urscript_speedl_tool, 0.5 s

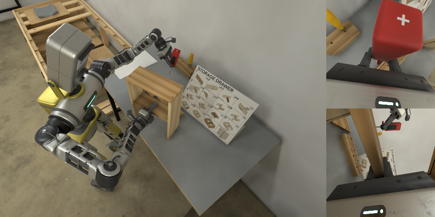R -44 826 639, 55 0 83, 0 -100 0, 15. L 59 779 951, 51 84 -21, -35 -2 -94, 42. Base. Camera 1001, 0 80 60, 100 0 0

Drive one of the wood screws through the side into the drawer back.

speedl(in_tool([0.000, 0.000, 0.000, 0.00, 0.00, 0.00]), a=5) # right
rq_move(255) # right
speedl(in_tool([-0.033, 0.262, 0.048, -0.70, 0.27, 0.92]), a=5) # left
rq_move(182) # left
set_base([0.000, 0.000, 0.000])
